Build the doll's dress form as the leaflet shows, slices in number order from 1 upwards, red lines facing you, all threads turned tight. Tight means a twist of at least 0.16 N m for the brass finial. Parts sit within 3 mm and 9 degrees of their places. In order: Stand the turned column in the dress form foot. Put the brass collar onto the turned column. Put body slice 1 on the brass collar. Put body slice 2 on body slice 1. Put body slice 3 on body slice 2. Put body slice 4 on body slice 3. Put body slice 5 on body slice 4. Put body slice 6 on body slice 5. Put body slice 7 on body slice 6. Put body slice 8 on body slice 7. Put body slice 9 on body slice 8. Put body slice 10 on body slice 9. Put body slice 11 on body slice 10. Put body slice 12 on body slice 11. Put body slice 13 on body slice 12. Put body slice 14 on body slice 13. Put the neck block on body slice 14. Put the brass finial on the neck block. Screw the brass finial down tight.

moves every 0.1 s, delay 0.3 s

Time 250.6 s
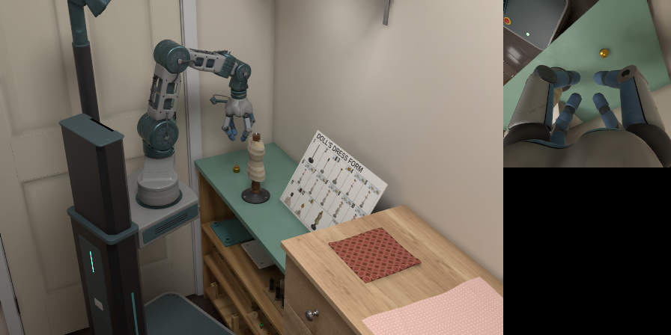C530 R489783787500600499571501570037t500472657i528500657m500528658r472500657e438686749

R497545517501482499500
R498532512501491499500
R499517506
hold
hold
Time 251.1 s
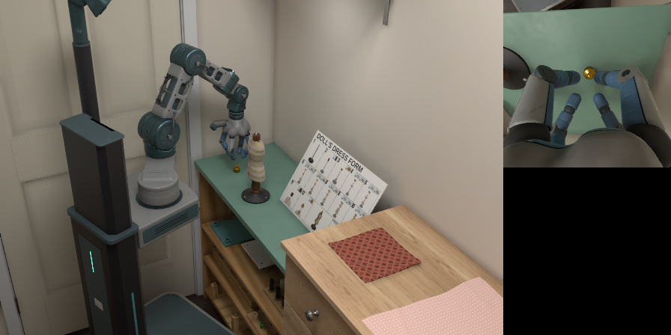C530 R487807798500600499534501594038t500472658i528500657m500528658r472500657e449694761

hold
hold
R501509499
R502519499e506510507
R501525499
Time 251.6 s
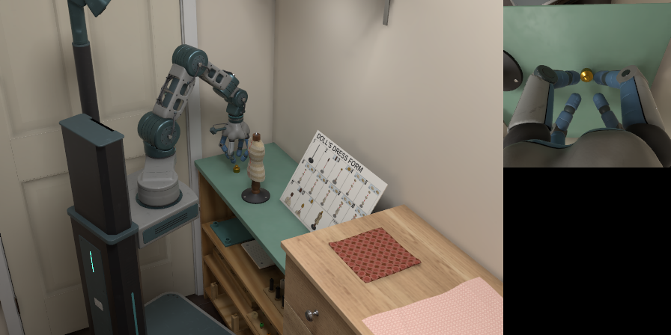C530 R487809798500600500534500594038t500472658i528500657m500528658r472500657e449694762

R500524500
R500520500
R500515500
R500508500
hold
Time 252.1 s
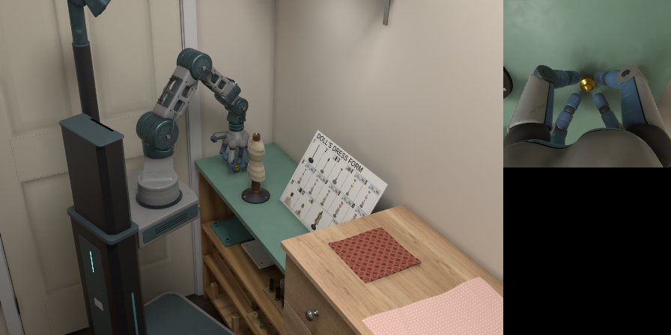C530 R488820798500600500534500594038t500472658i528500657m500528658r472500657e453700766

hold
hold
Rt500506500i494500500m500494500r506500500
R500499500500499500500t500512500i488500500m500488500r512500500
Rt500512500i488500500m500487500r512500500
R500500500t500504500i494500500m500488500r512500500
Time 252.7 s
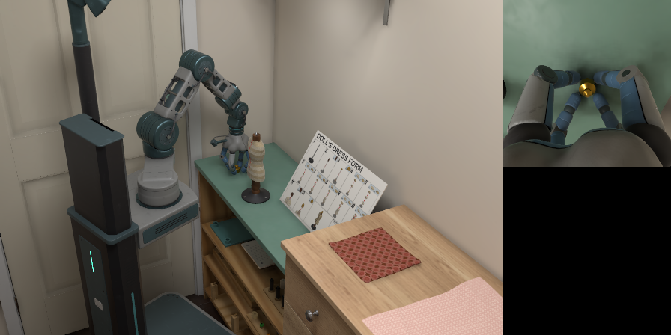C530 R488822798500600500534500594035t500473658i527500658m500527658r473500657e454701767

Rt500503497i495500496m500495496r504500497
R500500500t500506495i490500494m500491493r508500494
R499492499t500509494i486500492m500487491r511500492
R500480499t500506497i491500495m500491495r508500495
R502467496500494500500i492500496r507500496
